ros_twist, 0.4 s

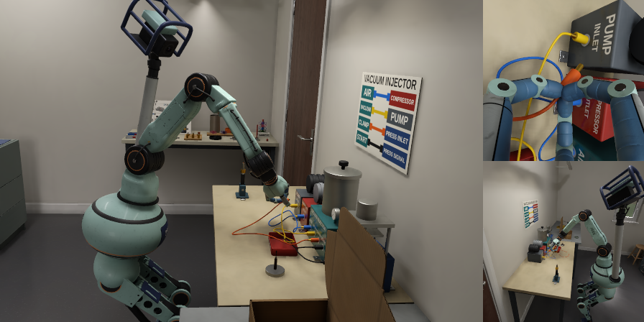R 514 -92 900, 48 48 -74, 87 -34 34, 1, tips 0 -9 133, 5 3 130, -8 7 133. Base. Camera 204 -1524 1439, 9 96 -25, 100 -8 4

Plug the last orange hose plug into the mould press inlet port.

twist: {linear: {x: -0.008, y: -0.234, z: 0.017}, angular: {x: -0.01, y: 0.00, z: -0.47}}
gripper: {position: 0.000}
thumb: {thumb_x: 0.000, thumb_y: 0.006, thumb_z: -0.005}
index: {index_x: -0.008, index_y: -0.005, index_z: -0.007}
middle: {middle_x: 0.005, middle_y: -0.005, middle_z: -0.007}
cmd_vel: {linear: {x: 0.000, y: 0.000}, angular: {z: 0.000}}
